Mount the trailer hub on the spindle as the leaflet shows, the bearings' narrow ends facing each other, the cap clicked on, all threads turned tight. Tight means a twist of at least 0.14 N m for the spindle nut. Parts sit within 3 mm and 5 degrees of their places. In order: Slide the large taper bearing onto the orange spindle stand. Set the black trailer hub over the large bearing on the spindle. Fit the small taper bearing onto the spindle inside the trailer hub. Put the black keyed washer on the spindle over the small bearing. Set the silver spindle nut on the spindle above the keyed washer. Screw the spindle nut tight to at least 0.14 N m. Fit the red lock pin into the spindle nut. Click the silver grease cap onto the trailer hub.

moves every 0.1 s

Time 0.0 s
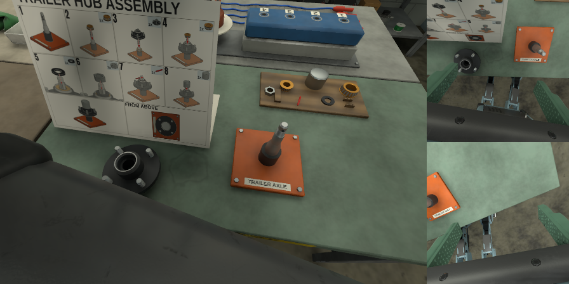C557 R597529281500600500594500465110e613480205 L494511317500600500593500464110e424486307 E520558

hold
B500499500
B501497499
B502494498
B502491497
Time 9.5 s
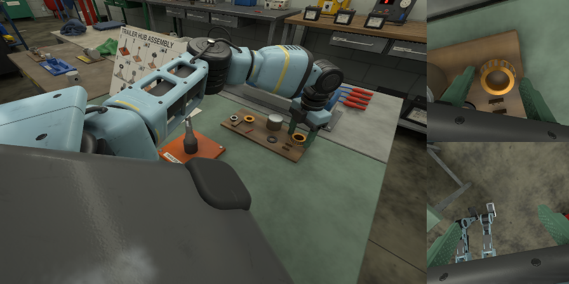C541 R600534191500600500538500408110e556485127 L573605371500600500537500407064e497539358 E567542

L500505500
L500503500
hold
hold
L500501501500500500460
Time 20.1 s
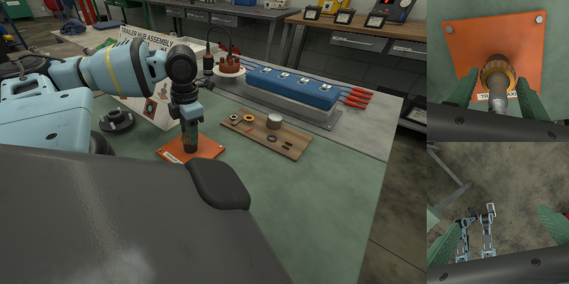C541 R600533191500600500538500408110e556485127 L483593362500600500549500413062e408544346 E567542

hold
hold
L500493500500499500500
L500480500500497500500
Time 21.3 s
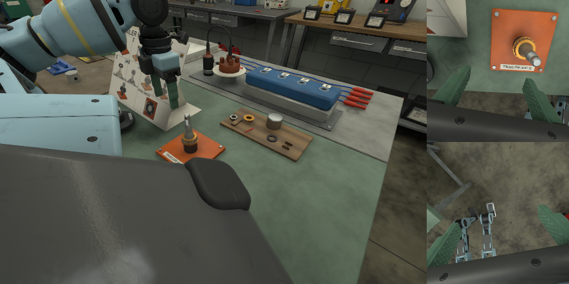C541 R600533191500600500539500408110e556485127 L467567370500600500563500423076e401531338 E567542

L453512522501495500500
L454513522500495500500
L454513522500494500500
L453513522500494500500
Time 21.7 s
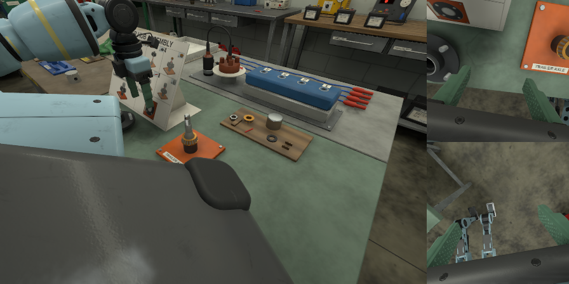C541 R600533191500600500538500408110e556485127 L449572378500600500569499427076e393528326 E567542

L453513521501494501500
L454513521501494501500e493505489
L454513522500495500500e495507493
L454513522500495500500e497506496
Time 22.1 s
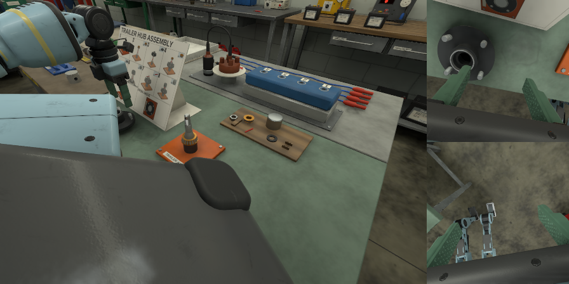C541 R600533191500600500538500408110e556485127 L426578389501600500575499434076e389530322 E567542

L459514519500495501500e499506500
L468516515500495501500
L479516510
L490514505501498500500
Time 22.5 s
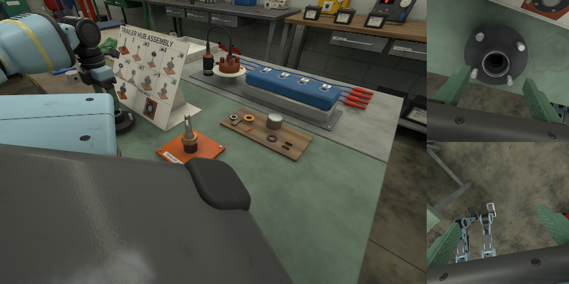C541 R600533191500600500538500408110e556485127 L413585395500600499579500439076e389532322 E567542

L497509501
hold
hold
hold
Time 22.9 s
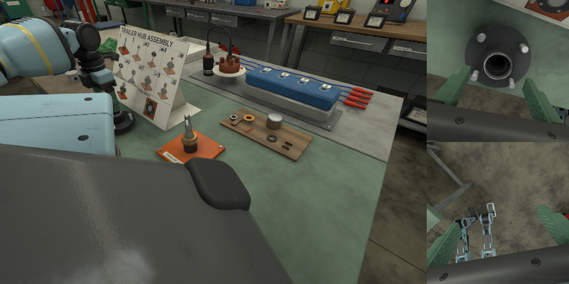C541 R600533191500600500538500408110e556485127 L413586395500600500579500439076e389533322 E567542

L502508503
L502516505500501501500
L502522504
L501524501
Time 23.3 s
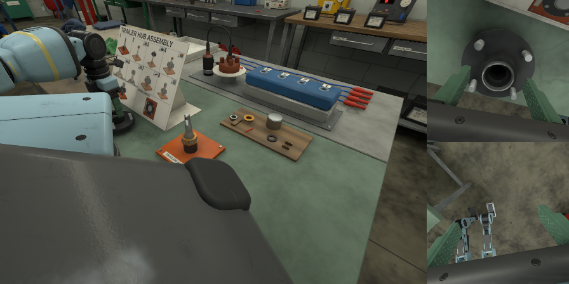C541 R600533191500600500538500408110e556485127 L414594397499600500579501439076e389535323 E567542

L500520499
L500514500
L500509500
L500506500
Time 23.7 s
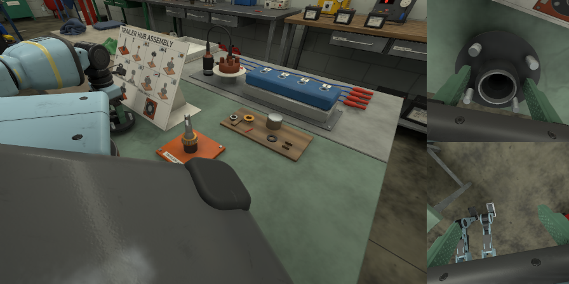C541 R600533191500600500538500408110e556485127 L414600397500600500579501439076e389537324 E567542

hold
hold
L500500500500500500460
L500500500500500500460
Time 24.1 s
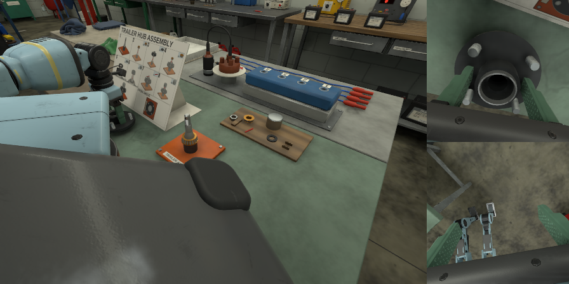C541 R600533191500600500538500408110e556485127 L414600396500600500579501439062e389537324 E567542

L500500500500500500460
L500500500500500500460
L500500500500500500490
L500500500500500500490
L500500500500500500490
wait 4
L503487499
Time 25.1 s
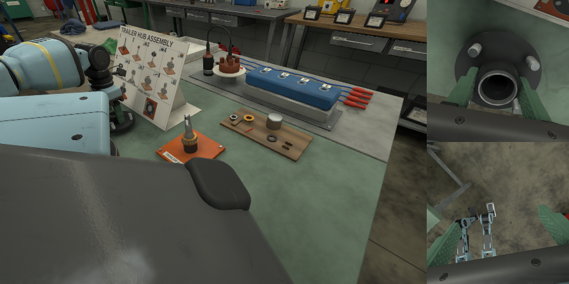C541 R600533191500600500538500408110e556485127 L414600396499600500579500439056e389537323 E567542

L507474497e499495497
L516461493500501499500
L525451487
L533453483500501500500
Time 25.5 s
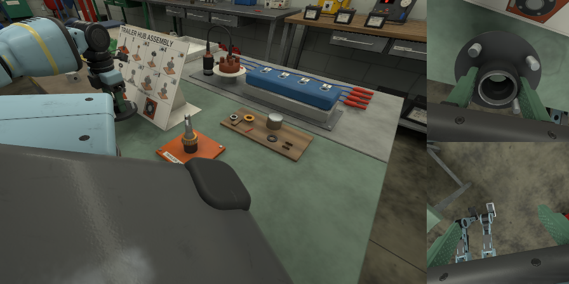C541 R600533191500600500538500408110e556485127 L420587393500600499578499438056e390533322 E567542

L537461482501501500500
L541468481501502500500
L542470480e505495507
L543472479500501500500
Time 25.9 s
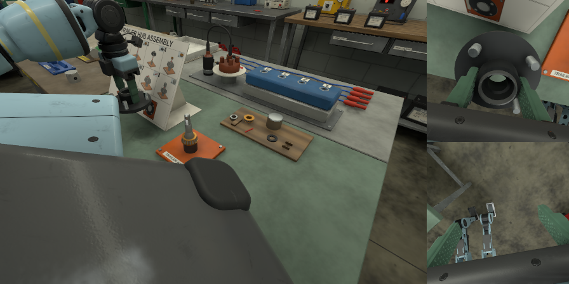C541 R600533191500600500538500408110e556485127 L439572383499600500577501436056e391528324 E567542

L543473479500501499500
L543474479e511486513
L544474479500501500500e512482513
L544475478500502500500e516477514
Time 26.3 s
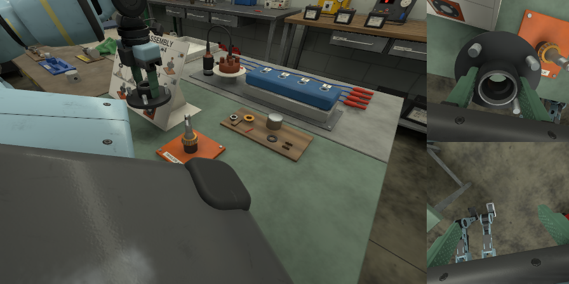C541 R600533191500600500538500408110e556485127 L458562374499600500576500435056e396523329 E567542

L545476478e519478515
L545478478500501499500e521486519
L545482478500501499500
L538491482
